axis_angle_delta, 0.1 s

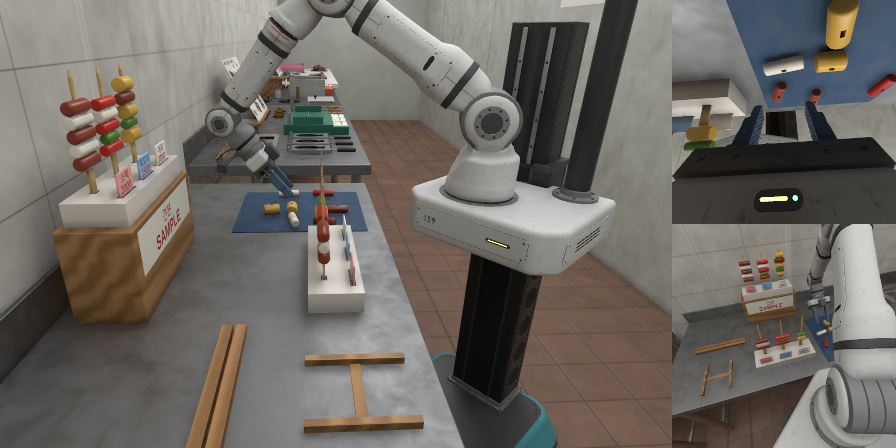R 280 -396 95, -51 39 -77, -61 -79 0, 53. Base. Camera 908 454 451, -63 -67 -39, -73 68 1

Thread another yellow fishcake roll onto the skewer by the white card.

position: -3.3 -3.4 -1.7; rotation: 0.00 0.00 1.00 1.0
base: 0.0 0.0 0.0
